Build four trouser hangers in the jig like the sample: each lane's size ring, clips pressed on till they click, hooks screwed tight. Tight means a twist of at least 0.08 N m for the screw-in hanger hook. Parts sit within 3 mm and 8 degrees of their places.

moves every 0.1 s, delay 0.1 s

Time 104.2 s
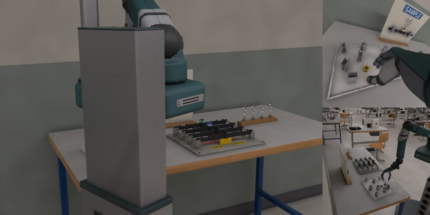C513 R464625640466594505516500599038t515520624i521573625m504573626e482489602

hold
R500500500
hold
hold
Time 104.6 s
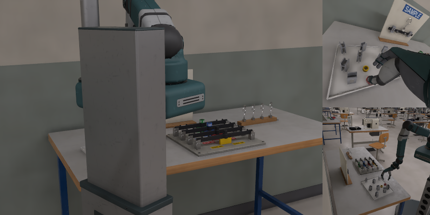C513 R464625640466594505516500599038t515520624i521573625m504573626e482489602

hold
hold
hold
hold
R505511510507502502500
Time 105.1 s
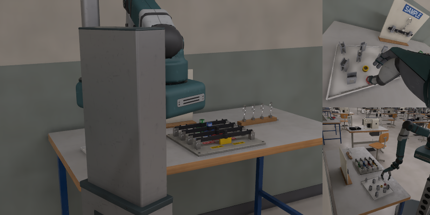C513 R463625640466594505516500599038t515520624i521573625m504573626e482489602

R509523518514503504500
R507529514511502503500
R504529506505501501500
R502525501
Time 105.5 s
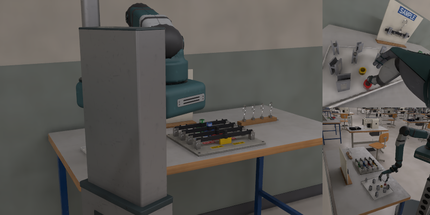C513 R466636646463591519519487597038t515520624i521573625m504573626e483505607

R501519500
R501510500
R501503500
R503500504501501500500
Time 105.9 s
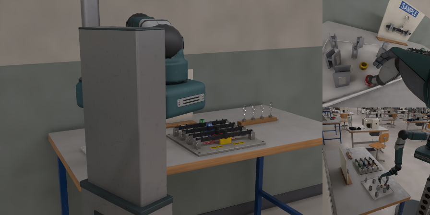C513 R466641646463591520519487597038t515520624i521573625m504573626e483511608

R504500509
R505500512500502500500
R505500511
R503500507500501500500
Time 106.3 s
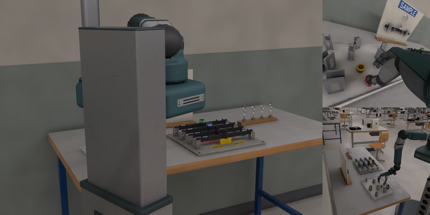C513 R468641650463591521521486597038t515520624i521573625m504573626e485511609

R501499502
R500492499
R499486497498500500500
R497490491494499499500
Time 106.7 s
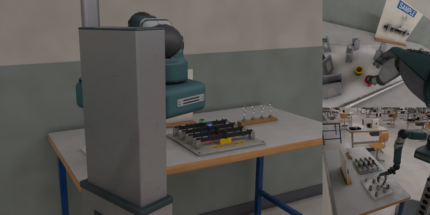C513 R468638650463591520521488597038t515520624i521573625m504573626e485507608

R496497485490498497500
R496504487491498497500
R497510491493499498500
R498513496
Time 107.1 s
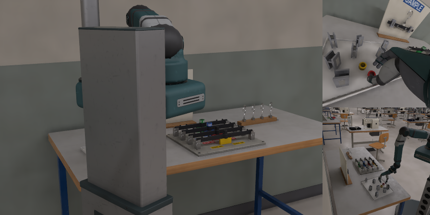C513 R466640644466594507519499598038t515520624i521573625m504573626e483504607

R499513498
R500508499
R500504499
Rm499501501
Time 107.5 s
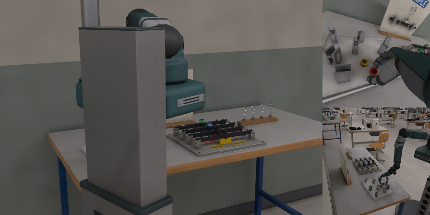C513 R466643644466594507518499598037t515520624i521573625m505572624e483507608

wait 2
Rt500505500i500495500m499497501
hold
Rt500505500i500495500m499497501
Rt500505500i500495500m499496501
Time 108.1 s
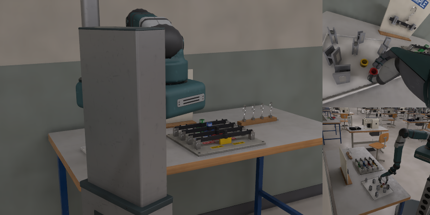C513 R466642645466594507518499598029t515525624i521568625m505570625e483507608

Rt500504500i500495500
Rt500504500i500495500m500496501
Rt500504500i500494500m500496500
Rt499500500i500499500m500496500
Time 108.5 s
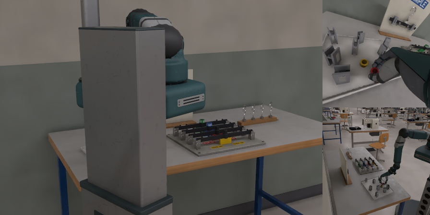C513 R466642645466594507518499598022t515529625i522563626m505567625e483507608

Rm500496500
hold
Rt500503499i499497499m500501500
Rt501508498i499494498m499500500
Rt501513497i499492498m499498500
Rt501514496i500490497m500497500
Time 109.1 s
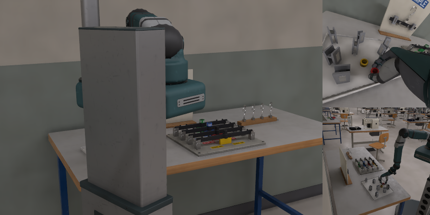C513 R466643645466594507518499598020t515529624i521562625m504566624e483507608

R499498498
R499489498m500496500
R500474500m500496499
R502461500
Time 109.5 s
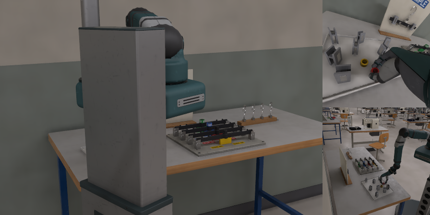C513 R466639644466594507519500598018t515531624i522562625m504566625e483501606

R510459504500503500500
R523465511500506500500
R536476517500509500500
R544489520500511500500t501510498i499492498
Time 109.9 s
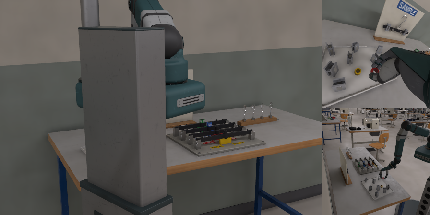C513 R473623647467594509525499597018t515531624i522562625m504566625e491487603

R549497522500511500500t501508498i499493498m500497499
R551500523500511500500t501509498
R551500523500511500500t501509498m500498499
R552500522500511500500t501510497m500497499
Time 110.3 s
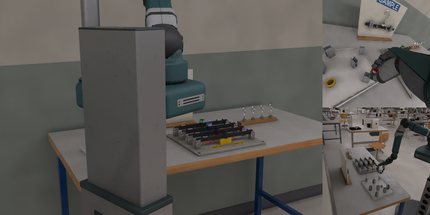C513 R494622657468594514541500591019t515530624i521562625m504566625e504487604

R552500522500510499500t502512497i499492498
R552499523500510499500t502513496i499491497
R552499522500509500500
R552500522500509500500m500496499
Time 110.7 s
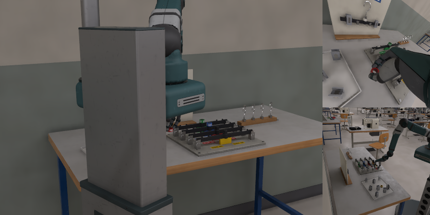C513 R516621667471594519554500584018t515530624i521562626m504566625e516490604

R552500522501509499500t501512497
R552500522501508499500
R551500522500508500500
R551499522500508500500
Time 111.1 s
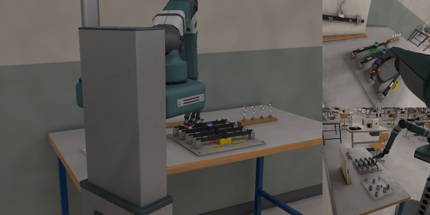C513 R537622676474594522564500577018t515530624i521562625m504565625e526495604

R552500522501507499500
R552499522501507499500
R546499519500506500500
R537500515500504500500
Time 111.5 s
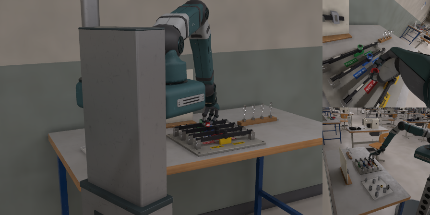C513 R559621686476594525572500569018t515530624i521562625m504565625e535503603

R524500509501503499500
R512500503
hold
R501499500
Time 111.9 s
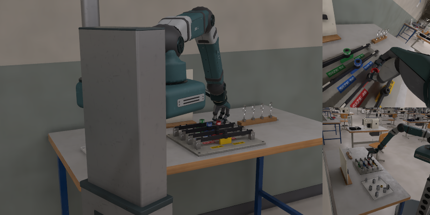C513 R568622690478594526575499567018t515530624i521562625m504565625e537506603

hold
hold
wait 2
R497502501497498499500
R495504503495496499500
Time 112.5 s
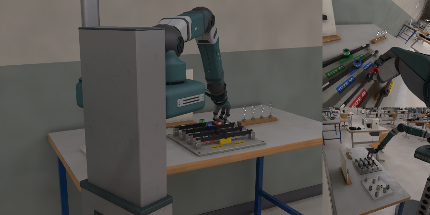C513 R567622690478594525574500568018t515530624i521562625m504565625e537506603

R496508502
R499512501499499500500
R500514500
R500512500
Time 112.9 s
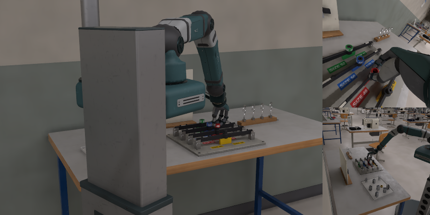C513 R566626690478595521572502569018t515530624i521562625m504565625e537510604

R500507499
hold
Rt500509498i500494498m500498499
R500501500
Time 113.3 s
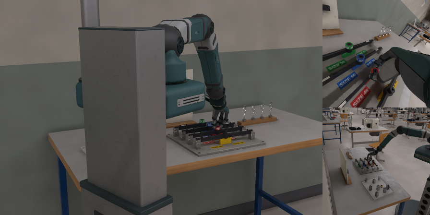C513 R566628690478595521572501569019t515530624i521562625m504565625e537512604

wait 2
Rt500507498i500496499
Rt500502500i500499500m500499500
Rt500499500i500501500m500501500
Rt500497500i500503500m500503500
Rt500495500i500505500m500505500
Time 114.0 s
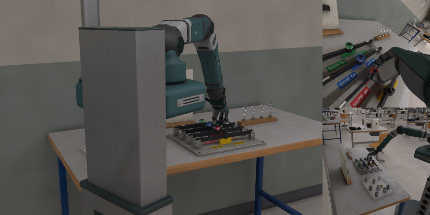C513 R566628690478595521572501569022t514527625i521563625m504567624e537512604

Rt500491500i500510500m500509501
Rt501494500m500504501
Rm500502501
Rm500501500
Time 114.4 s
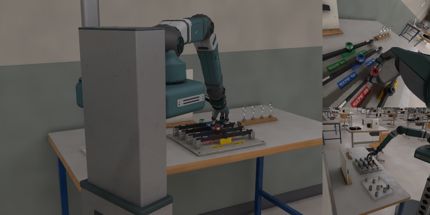C513 R566628690478595521572501569037t515520625i521573625m504572625e537512604

Rm500501500
R500499500
R500490500
R497481499500499500500
R482482495500497499500
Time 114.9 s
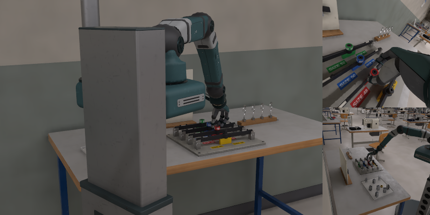C513 R566624690478595521572501570038t515520625i521573625m504573625e537508603

R464488490499494499500
R452496486499492499500
R447501485499490499500
R445503485499489499500
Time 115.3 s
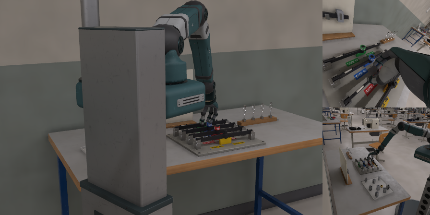C513 R547622685477596518563500578038t515520625i521573625m504573625e529499604

R444504485499489499500
R444504485499489499500
R444504483499489499500
R444504482499488499500
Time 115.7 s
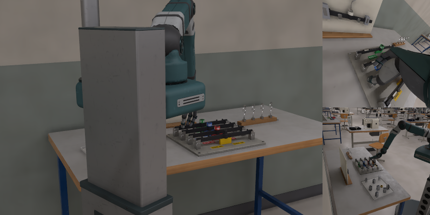C513 R524623678477596513550500587038t515520625i521573625m504573625e518494606

R445504482499488499500
R446504481499488499500
R445504479499487499500
R445504479499487498500
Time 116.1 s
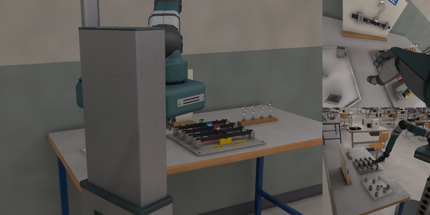C513 R501625669478597508533500594038t515520625i521573625m504573625e506492606

R446505478500487498500
R446505477500487499500
R446505477499486499500
R446504477499486498500
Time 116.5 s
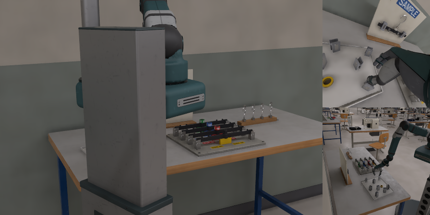C513 R478627660480598503513500599038t515520625i521573625m504573625e492492605

R447504476500486499500
R452504477500487499500
R460504481500489499500
R476502489500494500500
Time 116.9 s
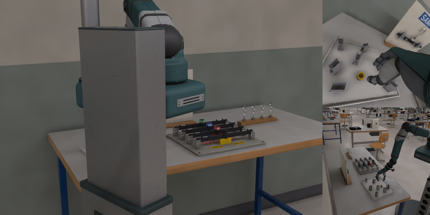C513 R458629651482598499494500600038t515520625i521573625m504573625e480492603

hold
hold
hold
hold
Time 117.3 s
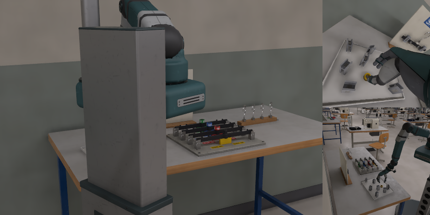C513 R456629650482598499492500600038t515520625i521573625m504573625e478493602

hold
R500511499
R500522499
R500526499
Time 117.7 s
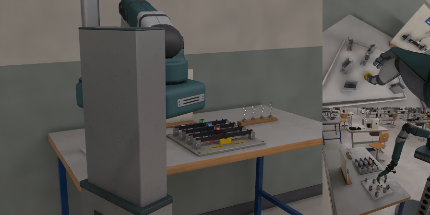C513 R456634650482598498492500600038t515520625i521573625m504573625e478497604

R501524499
R501520499
R501514500
R500507500
